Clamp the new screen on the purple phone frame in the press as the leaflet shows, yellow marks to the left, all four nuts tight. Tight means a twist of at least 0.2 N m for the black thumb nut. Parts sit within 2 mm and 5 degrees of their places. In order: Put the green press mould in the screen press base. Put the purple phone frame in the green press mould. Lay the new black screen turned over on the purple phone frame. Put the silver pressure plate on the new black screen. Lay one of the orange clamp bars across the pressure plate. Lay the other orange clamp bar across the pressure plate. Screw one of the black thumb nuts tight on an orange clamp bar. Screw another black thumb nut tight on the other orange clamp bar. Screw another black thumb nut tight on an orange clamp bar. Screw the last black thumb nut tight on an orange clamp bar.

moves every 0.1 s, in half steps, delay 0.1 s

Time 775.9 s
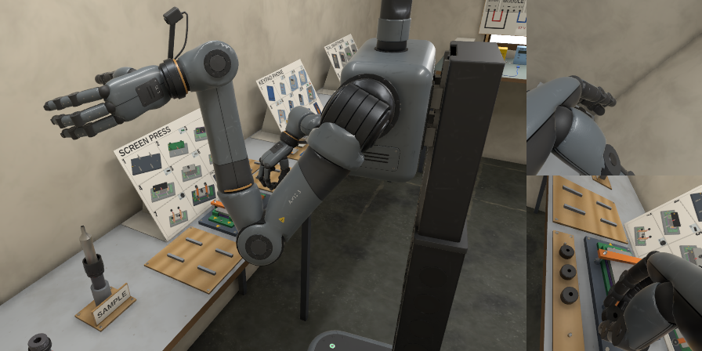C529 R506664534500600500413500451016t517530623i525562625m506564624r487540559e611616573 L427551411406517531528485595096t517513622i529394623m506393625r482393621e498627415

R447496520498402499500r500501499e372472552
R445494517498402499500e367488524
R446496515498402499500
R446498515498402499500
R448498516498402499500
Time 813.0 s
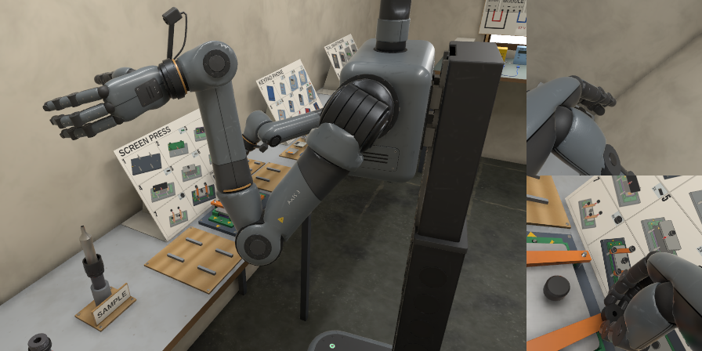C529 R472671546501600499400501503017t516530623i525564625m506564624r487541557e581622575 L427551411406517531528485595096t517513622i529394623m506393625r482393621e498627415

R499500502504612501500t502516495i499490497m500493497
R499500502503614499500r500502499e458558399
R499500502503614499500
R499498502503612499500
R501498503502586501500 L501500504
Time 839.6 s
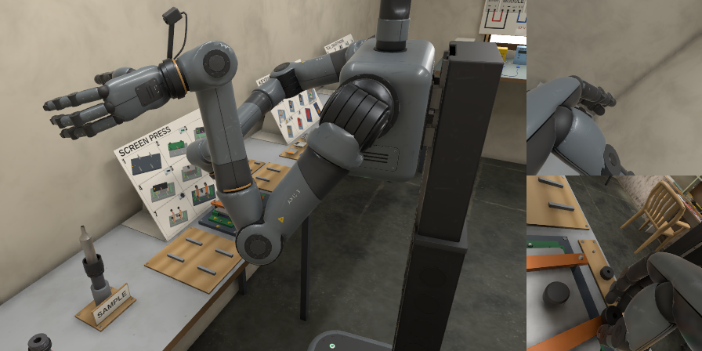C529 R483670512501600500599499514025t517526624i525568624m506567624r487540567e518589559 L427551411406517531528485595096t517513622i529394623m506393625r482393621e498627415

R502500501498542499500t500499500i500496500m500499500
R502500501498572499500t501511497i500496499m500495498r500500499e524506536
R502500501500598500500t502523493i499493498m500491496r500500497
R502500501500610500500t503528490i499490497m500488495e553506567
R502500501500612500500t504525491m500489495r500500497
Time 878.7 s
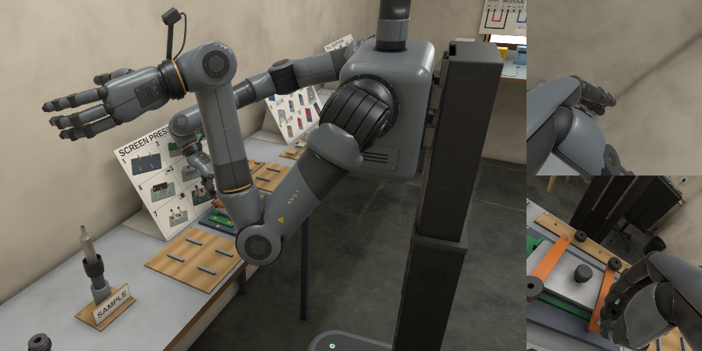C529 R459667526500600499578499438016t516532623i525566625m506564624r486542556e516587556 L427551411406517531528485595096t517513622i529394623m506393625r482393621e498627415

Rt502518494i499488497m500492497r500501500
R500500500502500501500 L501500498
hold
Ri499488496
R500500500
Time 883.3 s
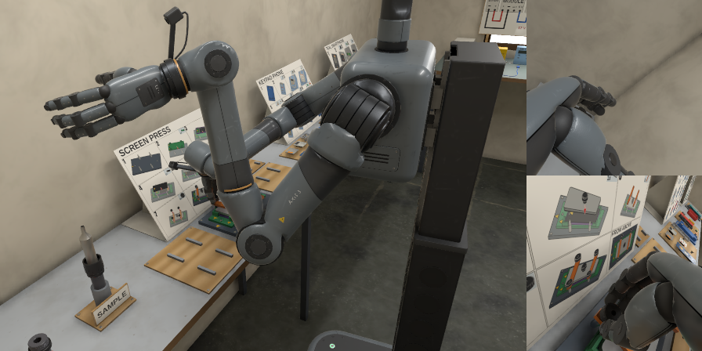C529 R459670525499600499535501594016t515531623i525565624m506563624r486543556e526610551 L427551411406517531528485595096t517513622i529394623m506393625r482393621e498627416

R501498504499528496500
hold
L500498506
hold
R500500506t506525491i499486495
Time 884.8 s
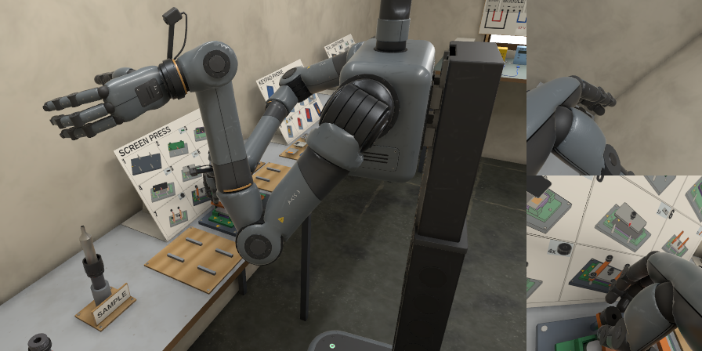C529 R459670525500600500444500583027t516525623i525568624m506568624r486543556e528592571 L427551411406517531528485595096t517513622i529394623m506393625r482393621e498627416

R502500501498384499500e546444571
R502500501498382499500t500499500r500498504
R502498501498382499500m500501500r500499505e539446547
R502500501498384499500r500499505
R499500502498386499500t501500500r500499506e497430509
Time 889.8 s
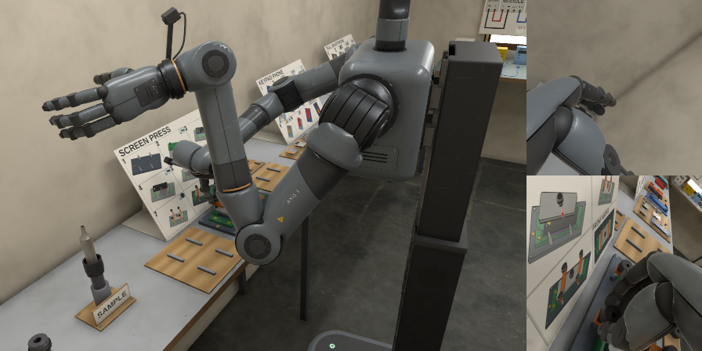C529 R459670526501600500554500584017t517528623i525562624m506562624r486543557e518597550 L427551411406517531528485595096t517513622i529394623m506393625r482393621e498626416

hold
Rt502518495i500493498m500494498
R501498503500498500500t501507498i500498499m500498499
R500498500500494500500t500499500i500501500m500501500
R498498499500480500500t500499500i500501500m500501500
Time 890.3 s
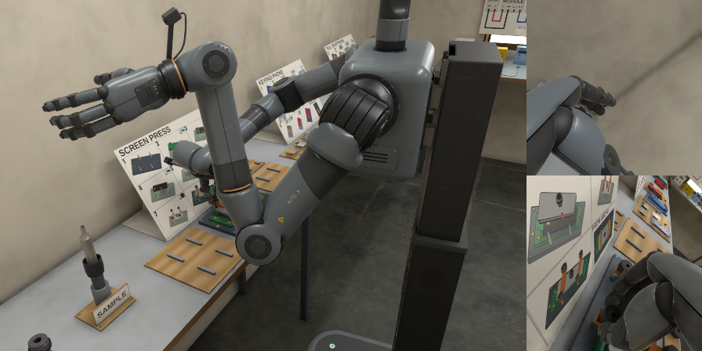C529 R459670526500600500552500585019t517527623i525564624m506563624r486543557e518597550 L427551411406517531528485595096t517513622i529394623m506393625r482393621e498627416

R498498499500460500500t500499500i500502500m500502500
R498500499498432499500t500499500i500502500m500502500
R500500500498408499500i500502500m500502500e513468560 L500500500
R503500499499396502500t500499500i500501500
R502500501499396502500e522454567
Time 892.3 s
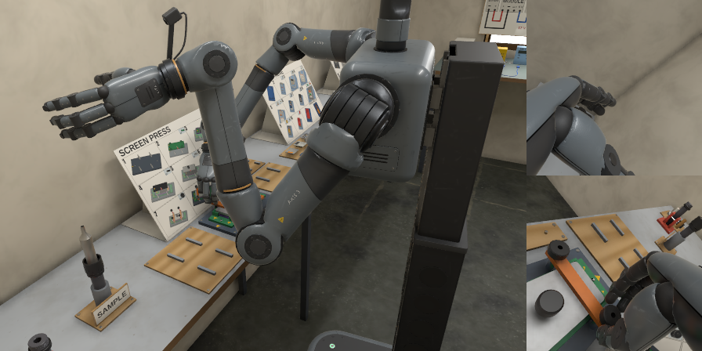C529 R460670525499600499492499400027t517525623i525569625m506568624r487540567e522563571 L427551411406517531528485595096t517513622i529394623m506393625r482393621e498627416

R497500501501394498500
R496500501503396499500e460566412
R495496496503402499500m500500501
R499498496503436497500e484544435
R499496496501476498500
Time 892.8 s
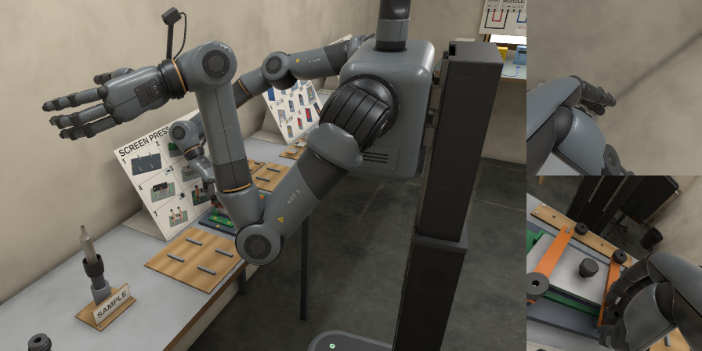C529 R459671526500600499576500435027t517525623i525569625m506568625r487540567e513580553 L427551411406517531528485595096t517513622i529394623m506393625r482393621e498627416

R500500500
hold
hold
hold
hold
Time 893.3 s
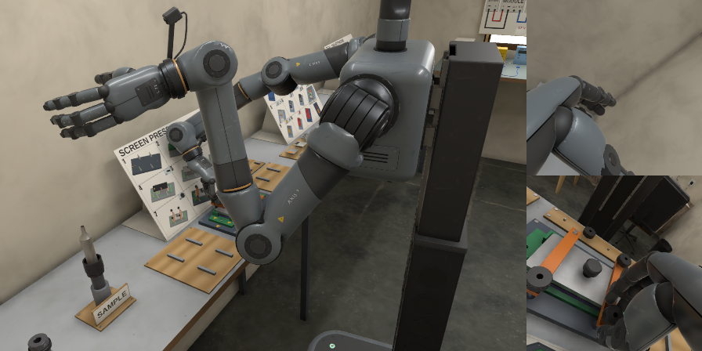C529 R459671526500600499579499439027t517525623i525569625m506568625r487540567e512583549 L427551411406517531528485595096t517513622i529394623m506393625r482393621e498627416

hold
hold
R501500498
R501500498
hold
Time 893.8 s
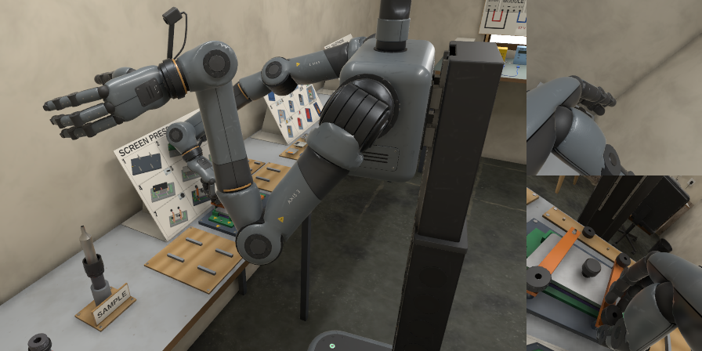C529 R459671526500600499579499439027t517525623i525569625m506568625r487540567e512583549 L427551411406517531528485595096t517513622i529394623m506393625r482393621e498627416

hold
R500498500500502500500t500504501i499494500m500494500
R500498500500506500500
R500498500500522500500t500504500i499494499
R500500500500542500500t500504499m500497499
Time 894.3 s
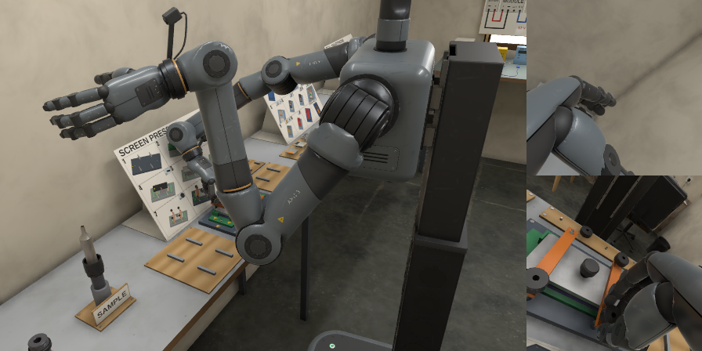C529 R459670525500600499574499433021t517527624i525564625m506564625r487540567e513582551 L427551411406517531528485595096t517513622i529394623m506393625r482393621e498627416

R500502500500574500500t501513496i500494498m500494497r500500498
R500500500499602502500t502519494i499491497m500491496r500500497
R502500501499614502500t502519494e558458602
R502498501497616501500i499490497m500491496r500500497
R500498500497616501500r500500497
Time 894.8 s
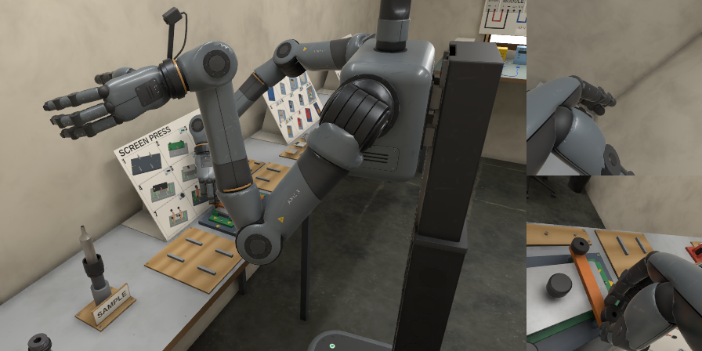C529 R460670525500600500491500400018t516529623i525563624m506563625r487540563e525573574 L427551411406517531528485595096t517513622i529394623m506393625r482393621e497627416

R500498500500616500500
R501498498500616500500r500500497
R499498497499616502500
R499498497499616502500e472442471
R496498499499616502500t504517495i499492498m500492497r500501498e472472471
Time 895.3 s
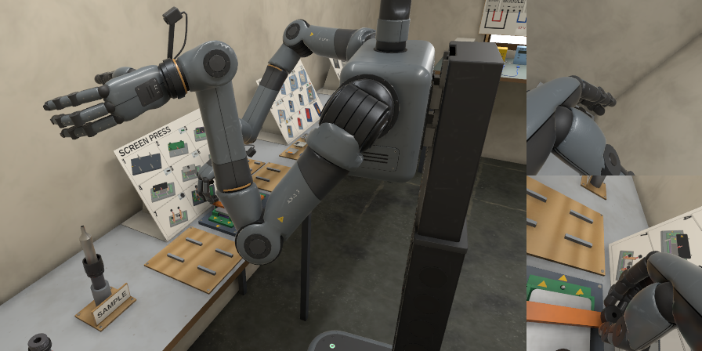C529 R460670525501600499412500453018t516529623i525563624m506563624r487540559e530562580 L427551411406517531528485595096t517513622i529394623m506393625r482393621e497627416

R497498501502618501500e475510475
R499498502504616499500
R501500503503616499500m500493497r500501499e459530454
R499500502503616499500t503516495i499493497m500494497r500501499
R499500502503616499500t502515496r500501499e459544440
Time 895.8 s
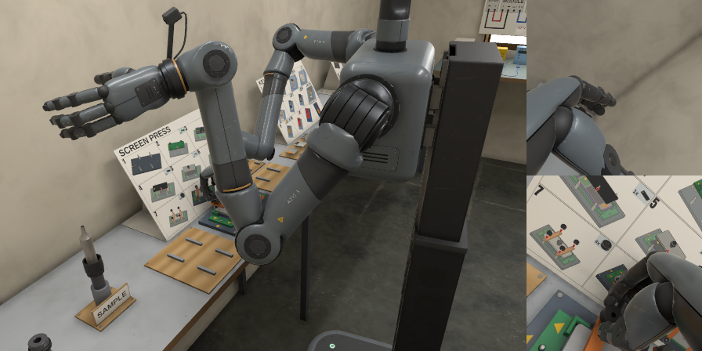C529 R460671526500600498419501558018t517528623i525563625m506562624r487542557e522564571 L427551411406517531528485595096t517513622i529394623m506393625r482393621e498627416

R500500500503616499500i499493498
R501498503503616499500t502517495e473550442 L501500503
R501500503503610499500t503518494i499491497m500493497
R502500501503582499500
R504500501501550498500t503518495i499492498e491518471 L501498503
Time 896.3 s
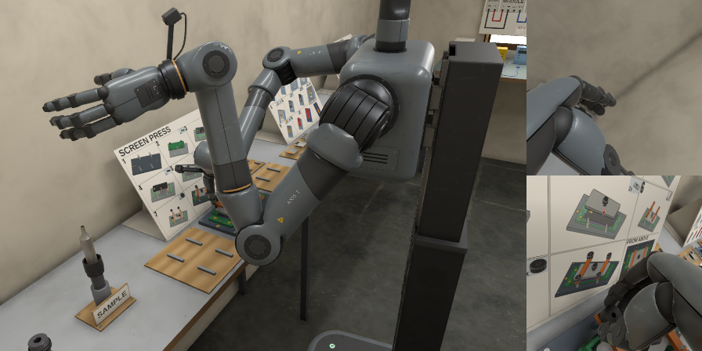C529 R460671526500600500511500599018t517528623i525563624m506562624r486543557e514577556 L427551411406517531528485595096t517513622i529394623m506393625r482393621e498627416

R503500503500536500500
R503498503500534500500t503519494i499491497
R501500498500532500500e511550493
R503500499500532500500t502518495i499492498m500494498e534602499
R505500504500530500500e537600491
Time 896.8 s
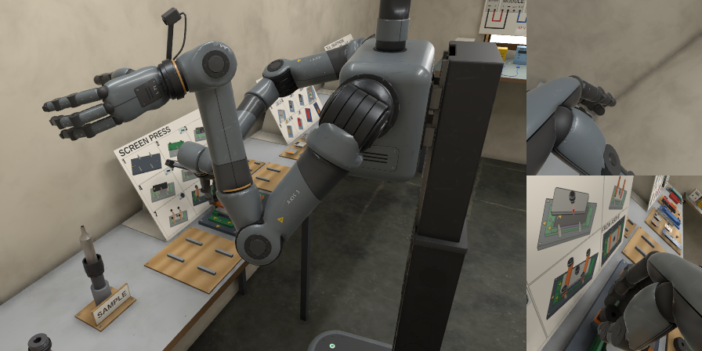C529 R459671525501600500545500589017t517529623i525563625m506562624r486543557e514585551 L427551411406517531528485595096t517513622i529394623m506393625r482393621e498627416

L503498499
R504502501503504499500t502517495i499493497m500495498
Rt502516496i500494498m500497499
Rt502515496i500495498
R502500501499498502500t501509498i500497499m500498499
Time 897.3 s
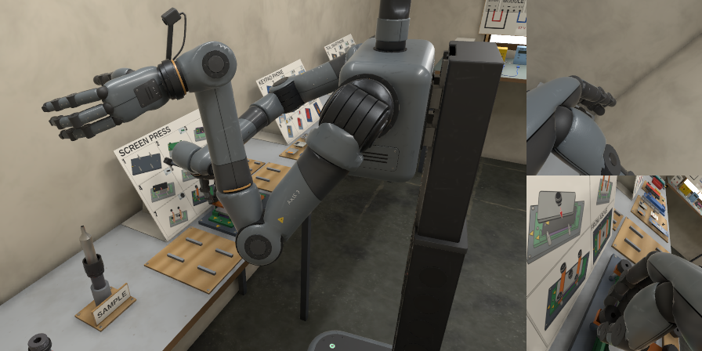C529 R459671526501600500554499584018t517528624i525562624m506561624r486543557e518597549 L427551411406517531528485595096t517513622i529394623m506393625r482393621e498627416

R500498500499496502500t500502500i500499500m500499500
R501498498499488502500t500499500i500501500m500501500
R499498497500470500500t500499500i500501500
R498500499500448500500t500498500i500502500m500502500
R498500499499422502500t500498500i500502500m500503500
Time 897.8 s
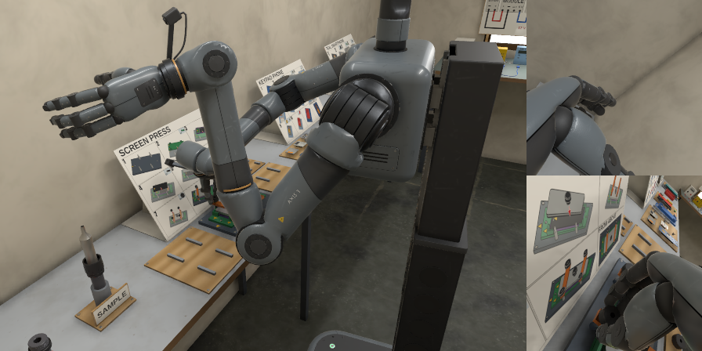C529 R459670525501600500540499592022t517526624i525565625m506563625r486543557e518597551 L427551411406517531528485595096t517513622i529394623m506393625r482393621e498627416

R501500498500402500500t500497500i500502500
R503500499500396500500t500499500e520458566
R500500500498394499500i500502500m500503500r500499502
R500500500498394499500t500501500r500499505e530450567
R503500499500396500500r500499505
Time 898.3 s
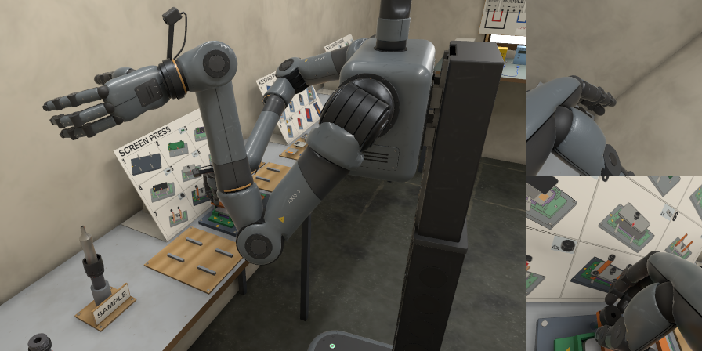C529 R459671525501600500450500587027t517523624i525567625m506567625r487542558e523588567 L427551411406517531528485595096t517513622i529394623m506393625r482393621e498627416

R502498501499394502500i500501500r500499506e539450560
R500498500497394501500t499501500r500499505
R500500500498396499500r500499504e536454542
R499500502498396499500
R499498502498394499500
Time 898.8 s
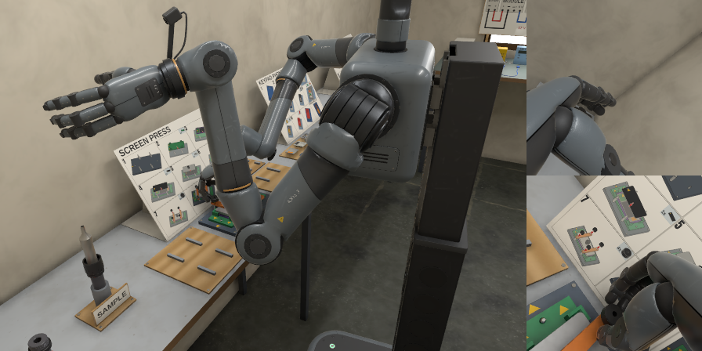C529 R460671525501600501400501494027t517525624i525569625m506568625r487540566e534572583 L427551411406517531528485595096t517513622i529394623m506393625r482393621e498627416

R499500502498394499500
R497498501498396499500
R496498501498396499500e451452458
R495496502498396499500
R497498503499394497500
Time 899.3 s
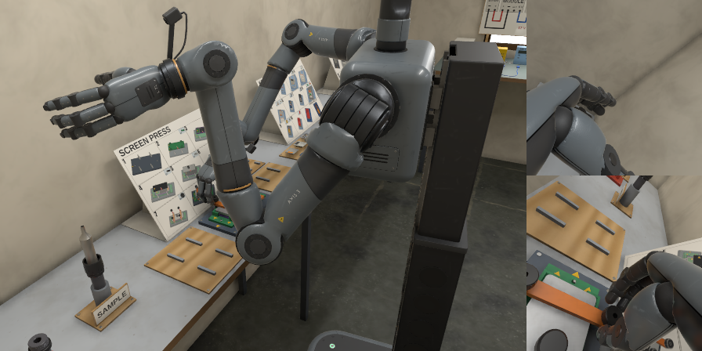C529 R460671525500600500452500412027t516525624i525569625m506568625r487540566e526562576 L427551411406517531528485595096t517513622i529394623m506393625r482393621e498627416

R496496501498396499500e454536448
R496498501501394498500e466564450
R499500504501396498500
R497500503501396498500e461566421
R496500499503396499500
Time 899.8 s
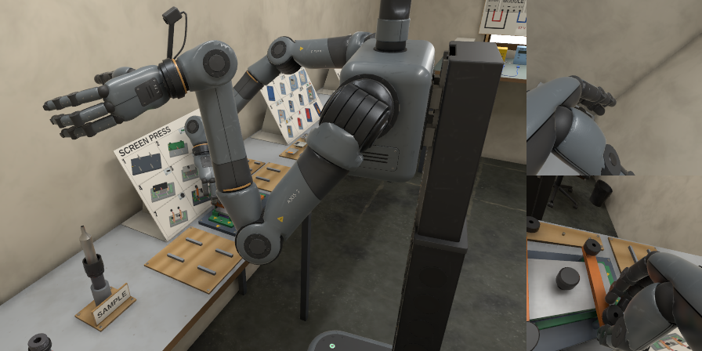C529 R460671526499600499548499413027t516525624i525569625m506568625r487540566e515575560 L427551411406517531528485595096t517513622i529394623m506393625r482393621e498627416

R497498497503412499500e473554417
R496496494501454498500
R499498497501488498500
hold
hold
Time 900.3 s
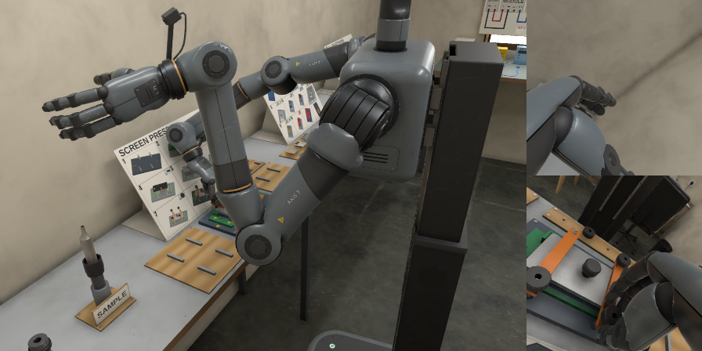C529 R460671526500600499579499439027t516525624i525569625m506568625r487540566e512583549 L427551411406517531528485595096t517513622i529394623m506393625r482393621e498627416

hold
R497500497500502500500t500503500i500498500m500498500
R497500497500506500500t500506500i499495500m500495500 L501500498
R501500498500522500500i499495500m500495500
R502500501502544501500t500502500i500499500m500499500
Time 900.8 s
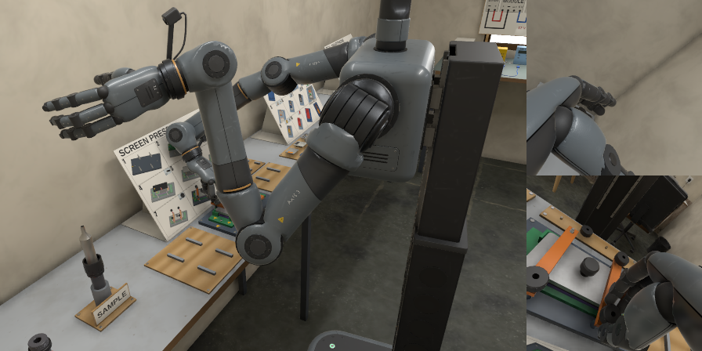C529 R459671525500600500574499433020t516528624i525565625m506564625r487540566e513582551 L427551411406517531528485595096t517513622i529394623m506393625r482393621e498627416

R502500501499574502500t501510497i500496498m500497498r500500499
R502500501499602502500t503519493i499492497m500493496r500500497
R502498501497616501500t503520493i499491497
R503496499497618501500t504520493i499491497m500493497r500500497
R501496496497616501500t504522492i499489496m500491496r500500497
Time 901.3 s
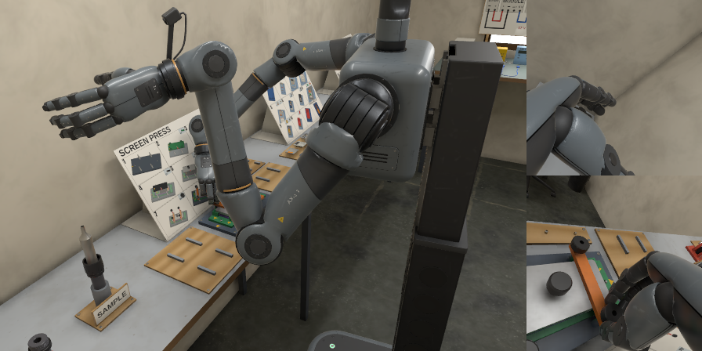C529 R459671526500600500502500400017t516531623i525565624m506564624r487540564e522575570 L427551411406517531528485595096t517513622i529394623m506393625r482393621e498627416

R501496496497616501500t504523492i499488496m500490496
R501496496499616502500t504524491i499487496m500490496r500500497
R500496494499616502500
R498496495497616501500r500501497e472442471
R495494496499616502500t505524492i499489497e471476469
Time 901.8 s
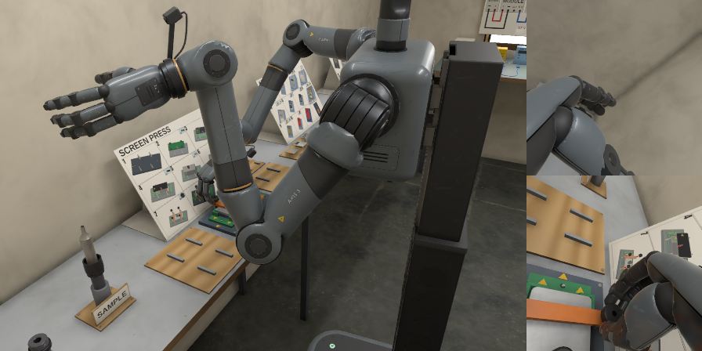C529 R460671525501600499407500464017t515530623i525563624m506563623r487540559e528560578 L427551412406517531528485595096t517513622i529394623m506393625r482393621e498627416

R496496499502616501500t505523492i499490497m500492497r500501498e476510477
R498496499502616501500t505522493i499491498m500493498r500501499
R498498499502618501500t504521494i499492498m500494498r500501499e459530452
R498498499503616499500t504519494r500501499
R496498499504616499500t503517495i499492498m500495498e461544440
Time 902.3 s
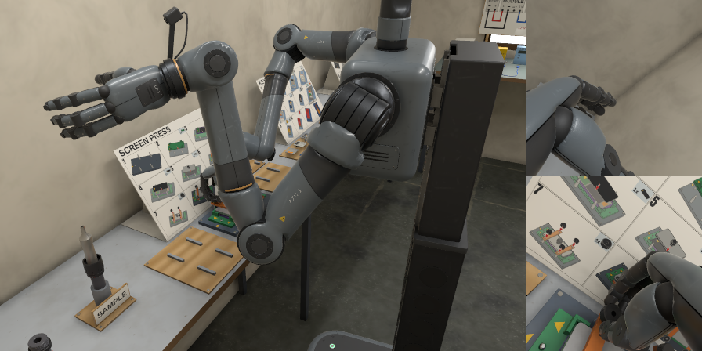C529 R460671525500600498419501559017t516530623i525564625m506563624r487542557e522565571 L427551411406517531528485595096t517513622i529394623m506393625r482393621e498626416

R497498501503616499500t503515495i499493497
R497498501502616501500t503514496i499494498m500496498e472550440
R499498502503612499500 L499500504
R499498502503584499500t503516495i499493498
R501498503503552499500t503518495i499492498m500494498
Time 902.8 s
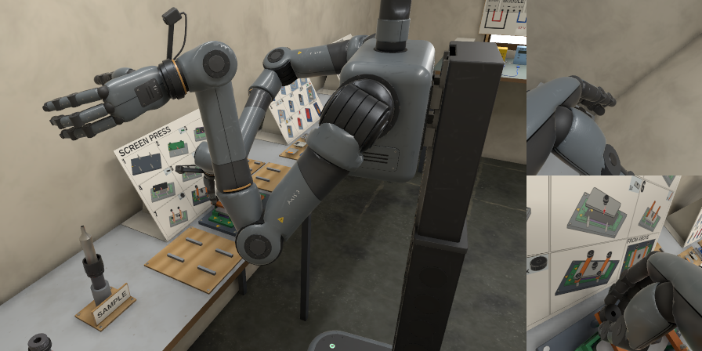C529 R460671525501600500515500599018t517529623i525564624m506563624r486543556e513580554 L427551411406517531528485595096t517513622i529394623m506393625r482393621e498627416

R501498504500538500500t503519494e494510481
R501498504500534500500t503520494i499490497m500493497 L504498501
R500498500500534500500e508542490
R501500503500534500500t502519494i499491497e531598496
R504500506502530501500t502514496i499493498m500496498e537600491
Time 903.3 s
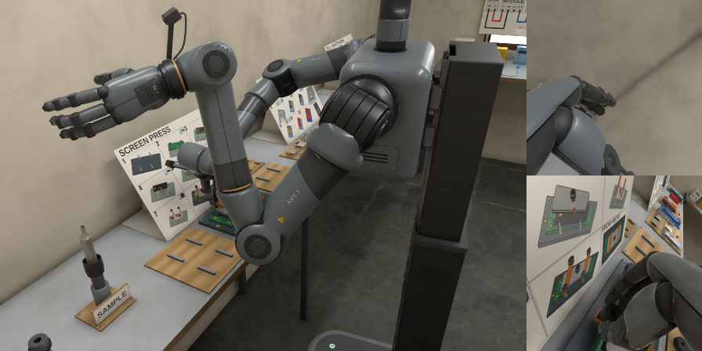C529 R459671525501600500547500588017t517530623i525564624m506563624r486543556e516591551 L427551411406517531528485595096t517513622i529394623m506393625r482393621e498627416

R504500508502518501500t502513497m500496499
Rt502516495m500496499
R503500503t503519494i499493498
Rm500495498
Rt502512497i500496499m500497499
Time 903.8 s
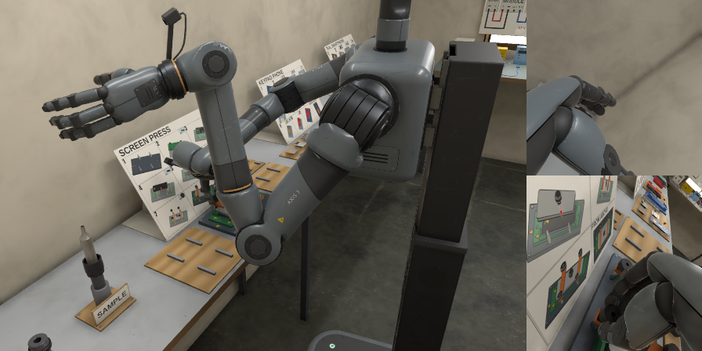C529 R459671525500600500554500584017t516529624i525563624m506562624r486543556e518598550 L427551411406517531528485595096t517513622i529394623m506393625r482393621e498627416

R501498503500496500500t500502500i500499500m500499500
R499498502500488500500t500499500i500501500m500501500
R498498499500472500500t500499500i500502500m500502500
R499498497500448500500t500499500i500502500m500503500 L503500499
R499500497500420500500t500498500i500503500m500503500 L501500498
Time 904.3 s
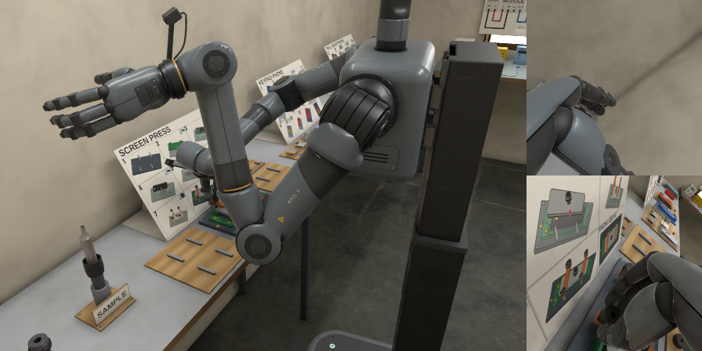C529 R459670525500600500541500591022t516526624i525565624m506564624r486543556e519597551 L427551411406517531528485595096t517513622i529394623m506393625r482393621e498627416

R501500498500402500500t500497500m500503500
R503500499500396500500i500501500r500500501e521458568
R502500501500394500500t500499500i500501500m500502500r500499505
R502500501500394500500t500501499e530450567
R501500498498396499500i500501500r500499505
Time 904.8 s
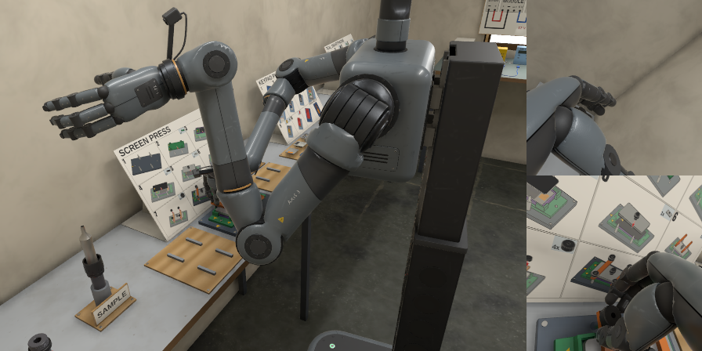C529 R460671525500600501450500587027t516524624i525568624m506568624r487542559e523588567 L427551411406517531529485595096t517513622i529394623m506393625r482393621e498627416

R501500498498396499500t500501500r500499505e541450560
R502500501498396499500r500499505
R502500501498396499500e539454545
R499500502498394499500
R499500502498394499500e515452518
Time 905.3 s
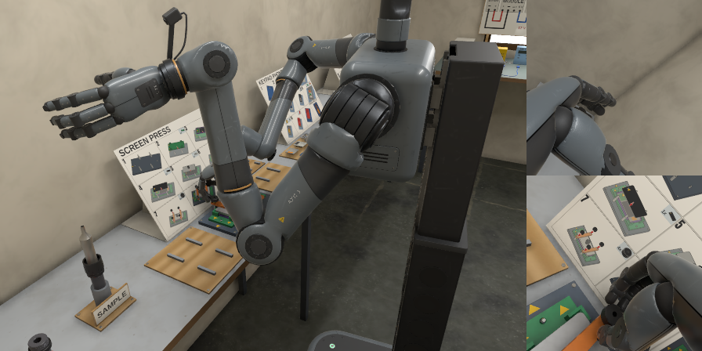C529 R460671525501600501400501504027t516525624i525568624m506568624r487540566e533575581 L427551411406517531528485595096t517513622i529394623m506393625r482393621e498627416

R499498502498394499500
R497498501498396499500
R496498501496396499500
R495496502498396499500e445474445
R495496502498396499500e450508447 L500500500e500500494
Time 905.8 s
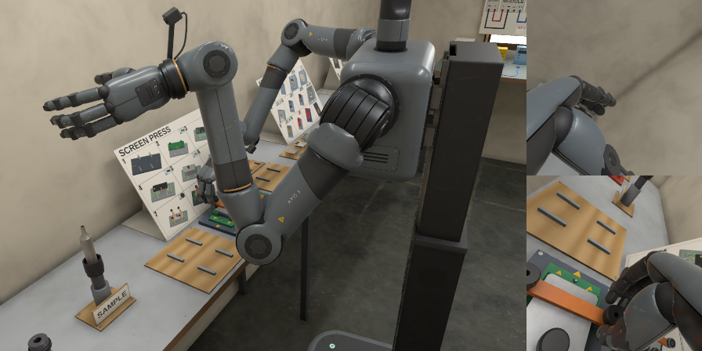C529 R460671525500600500443500418027t516525624i525568624m506568624r487540566e528562578 L427551411406517531528485595096t517513622i529394623m506393625r482393621e498627416

R497498501499394497500e457542452 Le502496494
R497498501501396498500e466564452
R497500503503396499500e462570438
R497500501501396496500
R496498499501396496500e463564405
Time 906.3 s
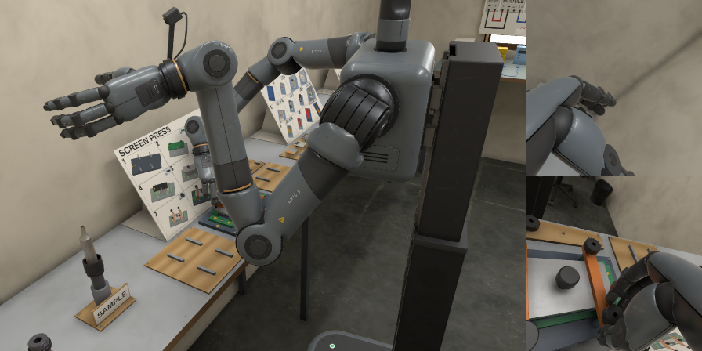C529 R460671526499600500539500408027t516525624i525568624m506568624r487540566e518572565 L427551411406517531528485595096t517513622i529394623m506393625r482393621e498627415

R495498496501412498500
R498498495501454498500e490534450
R499498496502488501500
hold
R500498500500500500500
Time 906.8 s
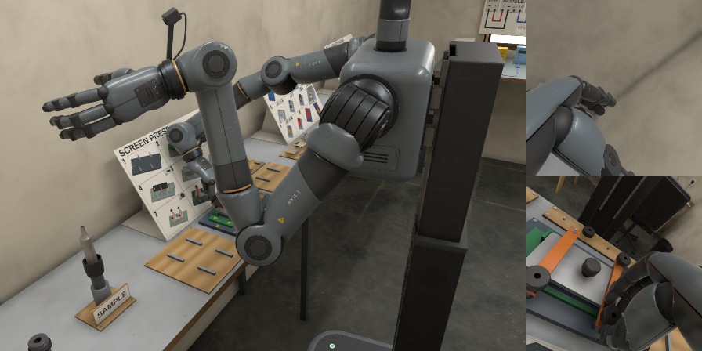C529 R460671526500600500579500439027t516525624i525568624m506568624r487540566e512583549 L427551411406517531528485595096t517513622i529394623m506393625r482393621e498627415

hold
hold
R498500499500502500500t500505500i500496500m500496500
R498500499500508500500t500506500
R500500500500522500500i500496500m500496500
